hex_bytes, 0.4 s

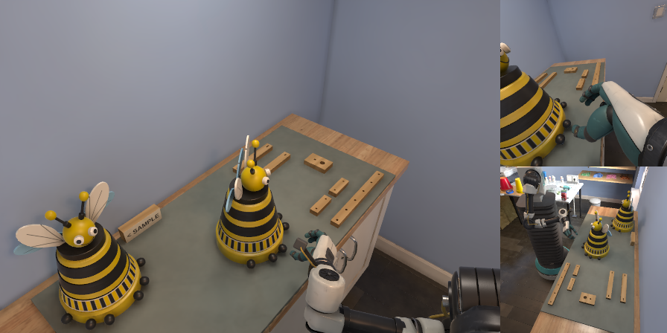R 134 802 642, -45 65 61, 73 -14 68, 50, tips 15 14 124, 24 79 125, 7 80 125, -10 40 66, -21 39 60. Base. Camera 928, -1 63 77, 100 1 0

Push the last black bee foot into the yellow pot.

done
